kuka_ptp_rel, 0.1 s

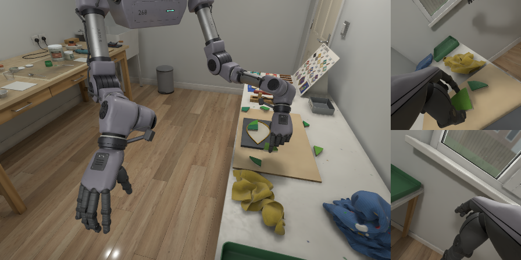R joints 18 10 83 -21 -70 55, 575 -423 173, 14 -1 -99, 61 -79 9, 96, tips 15 -12 123, 26 105 124, 5 106 125, -16 106 122, -40 102 103. L joints 24 1 69 31 -70 -56, 579 199 74, 1 0 -100, -64 77 -1, 24, tips 14 -19 124, 23 -71 126, 5 -44 64, -12 -41 57, -27 -39 52. Torso joints 649. Base. Camera 960 -496 620, -66 52 -55, 61 79 2

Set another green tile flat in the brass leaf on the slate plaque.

L: PTP_REL {A1 -0.17, A2 1.49, A3 0.29, A4 3.10, A5 -4.72, A6 -6.57}
L: GRIP(8.9)
